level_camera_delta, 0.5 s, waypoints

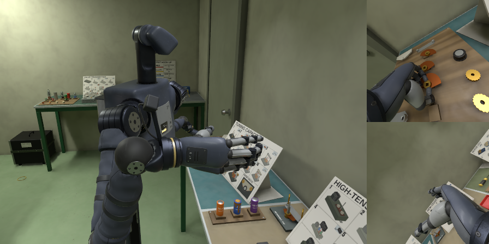R 109 201 510, 62 4 79, 79 1 -62, 96, tips 15 -12 123, 21 106 124, 4 106 125, -13 107 122, -28 104 102. L 114 699 1552, 8 99 -10, -95 5 -30, 8, tips 18 -30 106, 18 -62 108, 7 -44 69, -9 -40 61, -20 -39 55. Base. Camera 711, 0 32 95, 100 0 0

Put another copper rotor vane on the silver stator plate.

R500500500 L500481500500499500492t500495498i501507498m500500495r499499496l500499497 B500500500
